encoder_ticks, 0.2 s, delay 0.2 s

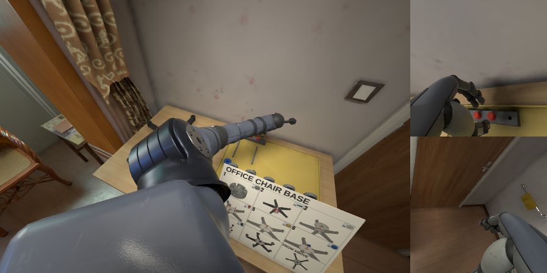R joints -3 124 18 122 101 -55 45, 462 -312 498, 0 0 -100, 100 0 0, 96, tips 15 -12 123, 21 106 124, 4 106 125, -13 107 122, -28 104 102. L joints 33 37 -20 58 5 -75 78, 574 558 79, 0 0 -100, -23 -97 0, 28, tips 15 -25 124, 23 -68 125, 7 -68 125, -10 -40 66, -21 -39 60. Torso joints 827. Base. Head 72 48. Camera 75 75 737, 21 63 -74, 95 -32 0
2016,3456,2256,3432,3192,1420,2564,96,15,-12,123,21,106,124,4,106,125,-13,107,122,-28,104,102,2418,2471,1821,2708,2108,1190,2932,28,15,-25,124,23,-68,125,7,-68,125,-10,-40,66,-21,-39,60,827,0,0,2048,2863,2594

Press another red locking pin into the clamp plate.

2018,3456,2256,3433,3192,1419,2564,96,15,-12,123,21,106,124,4,106,125,-13,107,122,-28,104,102,2422,2443,1811,2634,2089,1255,2942,28,14,-25,125,23,-68,125,7,-69,125,-10,-41,65,-21,-39,60,827,0,0,2048,2863,2594
